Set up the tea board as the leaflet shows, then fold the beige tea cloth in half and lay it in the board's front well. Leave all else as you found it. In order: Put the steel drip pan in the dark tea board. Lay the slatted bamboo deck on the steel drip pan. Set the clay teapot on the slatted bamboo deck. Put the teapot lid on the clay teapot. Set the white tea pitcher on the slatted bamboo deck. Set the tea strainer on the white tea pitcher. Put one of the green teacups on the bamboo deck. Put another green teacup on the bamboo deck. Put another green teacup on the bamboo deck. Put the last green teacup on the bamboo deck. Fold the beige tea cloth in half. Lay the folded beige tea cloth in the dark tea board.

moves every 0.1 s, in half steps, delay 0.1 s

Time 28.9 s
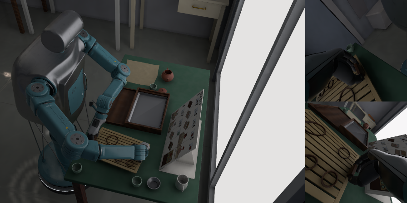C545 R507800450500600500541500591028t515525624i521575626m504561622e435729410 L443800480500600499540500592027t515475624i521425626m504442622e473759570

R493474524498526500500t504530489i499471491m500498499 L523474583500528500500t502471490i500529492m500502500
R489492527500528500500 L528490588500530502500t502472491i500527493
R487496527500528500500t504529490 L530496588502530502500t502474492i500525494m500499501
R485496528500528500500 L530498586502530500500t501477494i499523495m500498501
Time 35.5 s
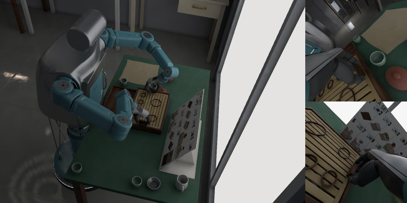C545 R505804508501600500598499479028t516525624i522575626m504561622e479737442 L521804577501600501598499479029t516477624i522426626m504440623e504738622

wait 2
R500500500
hold
Rt503521494i498479495 L498500500t501483496i499517496m500501500
Rt501507499i499493499 Lt500494499i500506499m500501500
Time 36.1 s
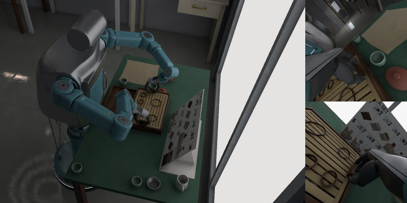C545 R505804508501600500598499480028t516525624i522575626m504561622e479737442 L521804577501600500598500479029t516477624i522426626m504440623e504739622

Rt500499500i500501500 Lt500501500i500499500m500499500
Rt500499500i501501500m500502500 Lt500501500i500499500m500498500
Rt500499500i501501500m500503500 Lt500501500i500498500m500497500
Rt500498500i500502500m500503500 Lt500502500i500498500m500497500
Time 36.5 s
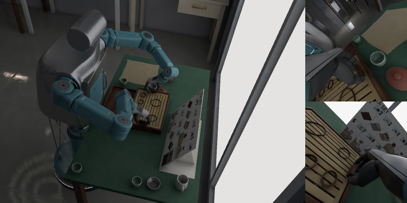C545 R505804508501600500598499480033t515522624i522578626m504563622e479737442 L521804577501600500598499479034t516479625i522423626m504438623e504739622

Rt500494500i500505500m500508501 Lt500505500i500495500m500492501
Rt500488499i499510499m500515502 Lt500510500i500491500m500483502
Rt500485500i499513500m500520503 Lt499513500i500488499m500479502
Rt500488500i499510500m500517502 Lt499515499i500486499m500478501
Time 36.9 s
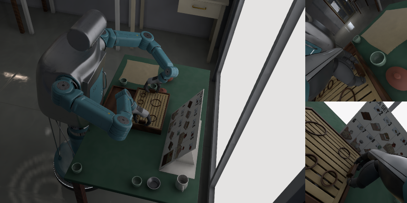C545 R505804508501600500598499480056t515512624i522588626m504578624e479737442 L521804577501600500598499479055t516488625i522415626m504423625e504739622

Ri500503500 Lt500517499i500484499m500480500
Ri500498499m500505500 Lt500517499i499487500m500481500
Lt500514499m500485500
Li500495499
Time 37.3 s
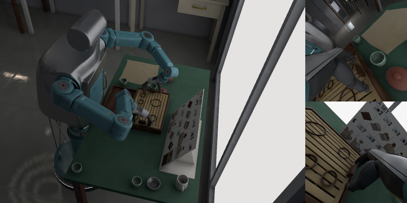C545 R505804508501600500598499480069t515505624i521589625m504588625e479737442 L521804577501600500598499479096t515511623i521397625m504396625e504739622

Ri500499500 Li500497499m500496500
hold
R500498500 L500498500
R500480500 L502480502500498500500
R505458495 L503460505500492500500
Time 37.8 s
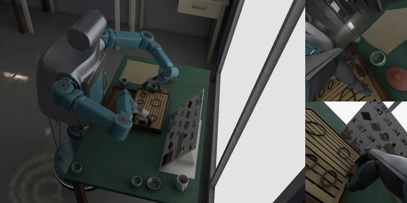C545 R505802508501600500598499480069t515505624i521588625m504589625e479736442 L521802577501600501598500479096t515512623i521394624m504394625e504738622

R519440476498504502500 L506460509500472500500
R534436456498506502500 L507470513500450500500
R546454444500506502500e480460455 L510478516500438500500
R551478440500506500500e479470457 L510482520500436500500
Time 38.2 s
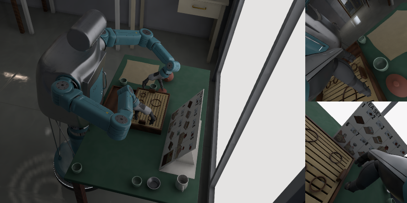C545 R512791500500600500597500477069t515505624i521588625m504589625e477728434 L523795580501600501599499511096t515512623i521394624m504394625e501735629

R543492450 L513488522500436500500
R528498468500502500500 L513492522498436500500
R513500485 L514494526498436500500e467488546
R505500495 L516496527500438500500e464486544
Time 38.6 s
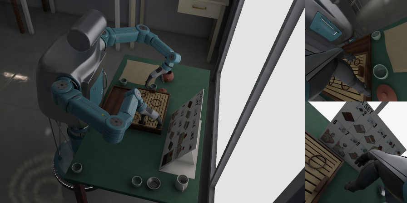C545 R518789492500600500597500475069t515505624i521588625m504589625e474726429 L525793585500600501583499556096t515512623i521394624m504394625e495734639

L516500527500438500500e462488543
L515502525500436500500
L516500527500436498500
L514500528500438498500
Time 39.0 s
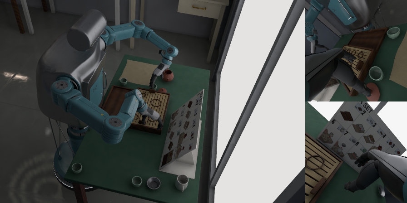C545 R518789492500600500597500475069t515505624i521588625m504589625e474726429 L529793590500600501553499585096t515512623i521394624m504394625e486731648

L514500526500438500500
L515500525498436500500
L515500525498436498500
L514500526500438498500
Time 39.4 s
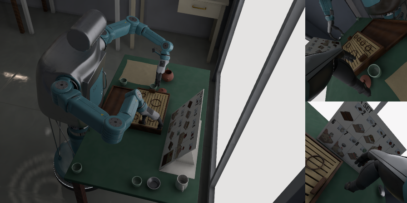C545 R518790492500600500597500475069t515505624i521588625m504589625e474726429 L532793596500600501502499600096t515512623i521394624m504394625e477729655

L514500526500438500500
L513500524500436500500
L513502524500436500500
L514500526500436500500
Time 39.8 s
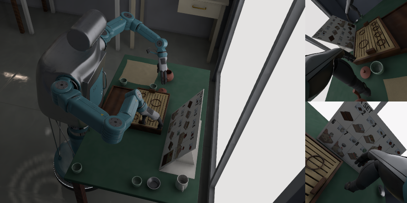C545 R518790492500600500597500475069t515505624i521588625m504589625e474726429 L535793601500600501461499592096t515512623i521394624m504394625e469726660

L514500526500436500500
L513500524500436500500
L513500524500436498500
L515500525500436498500
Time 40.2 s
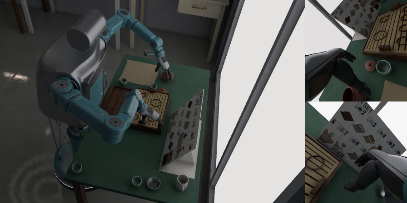C545 R518789492500600500597500475069t515505624i521588625m504589625e474726429 L538793606499600501423499564096t515512623i521394624m504394625e464723662

L515500525500436500500
L516500527500436500500
L515500525500436500500
L516500527500434500500
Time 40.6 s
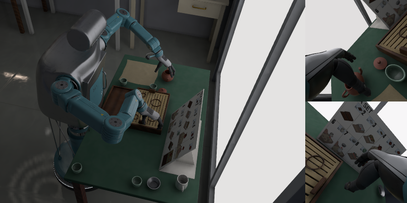C545 R518789492500600500597500475069t515505624i521588625m504589625e474726429 L541793612499600500402499522096t515512623i521394624m504394625e464724662

L516500527500434498500
L516500527500436498500
L518500527500436500500e534508485
L518500529502436500500
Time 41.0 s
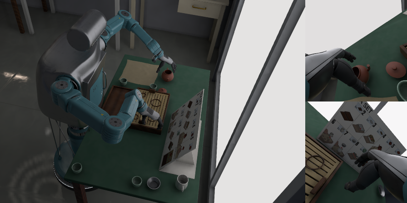C545 R518789492500600500597500475069t515505624i521588625m504589625e474726429 L544793618500600499403499474096t515512623i521394624m504394625e469726659

L518500529502436500500
L516506529500438502500
L513510524500442500500
L510514516502446500500
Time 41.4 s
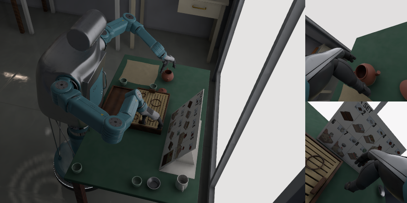C545 R518790492500600500597500475069t515505624i521588625m504589625e474726429 L548793624499600499426499433096t515512623i521394624m504394625e477729655

L504516509502460500500
L501514504500474500500
L500508500500486500500
hold
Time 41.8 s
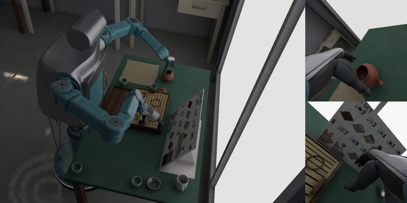C545 R518789492500600500597500475069t515505624i521588625m504589625e474726429 L549797626500600500447500415096t515512623i521394624m504394625e482732651

hold
hold
hold
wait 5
L500504500
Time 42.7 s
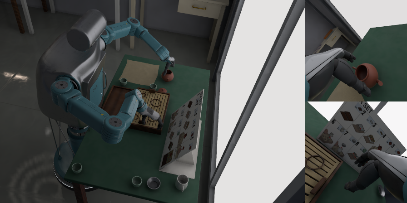C545 R518789492500600500597500475069t515505624i521588625m504589625e474726429 L549797626500600500447500415096t515512623i521394624m504394625e482732651

L500520502
L500536502
L500548500
L502554500
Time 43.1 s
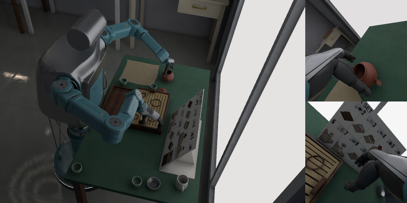C545 R518789492500600500597500475069t515505624i521588625m504589625e474726429 L549805626500600500447500415096t515512623i521394624m504394625e482735650

L502548500
L500536500502502500500e507508493
L500518500
L500506500500500500500
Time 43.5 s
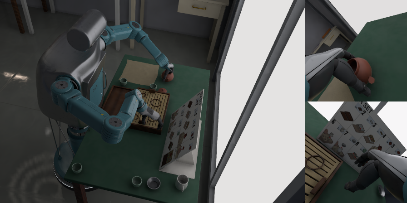C545 R518789492500600500597500475069t515505624i521588625m504589625e474726429 L549811626500600501447500415096t515512623i521394624m504394625e484737649

hold
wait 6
Lt500495501i500504501m500501500
Lt500491501i500509501m500505500
Lt500492501i500508501
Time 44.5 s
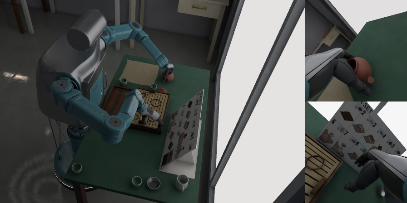C545 R518789492500600500597500475069t515505624i521588625m504589625e474726429 L549811626500600500447500415091t515505624i521401625m504397625e484737649

Lt500494500i500506500m500505500
Lt500499500i500505500m500505500
Li500501500m500505500
Li500499500m500505500
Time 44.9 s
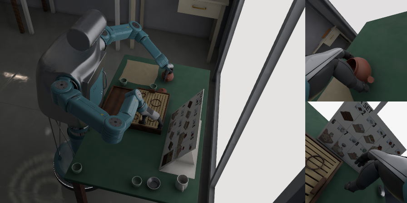C545 R518790492500600500597500475069t515505624i521588625m504589625e474726429 L549811626500600500447500415086t515505624i521405625m504402625e484737649

Lm500505500
Lm500505500
Lt500491501i500506501m500502500
Lt500479501i500513501m500505500
Lt501468500i500520501m500509500
L500498500t501468500i499520501m500511500
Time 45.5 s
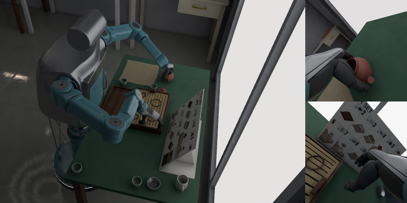C545 R518790492500600500597500475069t515505624i521588625m504589625e474726429 L549811626500600500447500415081t515502624i521406625m504405625e484737649

L500484500t502468499i499521500m500512499
L500464498500504500500
L500448490500522500500
L498442482500544500500
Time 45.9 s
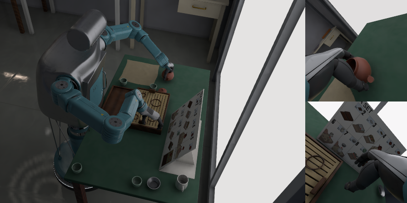C545 R518790492500600500597500475069t515505624i521588625m504589625e474726429 L549807625500600500444500417080t515501624i521406625m504406625e482734651

L499448474500558500500
L497460466500562500500
L496470460500562500500
L495478454498562500500
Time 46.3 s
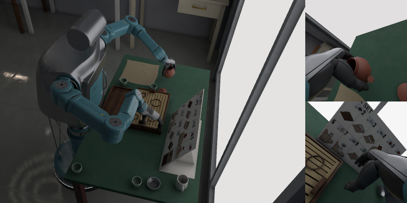C545 R518789492500600500597500475069t515505624i521588625m504589625e474726429 L549797619500600501415500448080t515501624i521406625m504406625e476729656

L495488448498562500500
L495494444500562500500
L494498442500562500500
L494498442498562500500
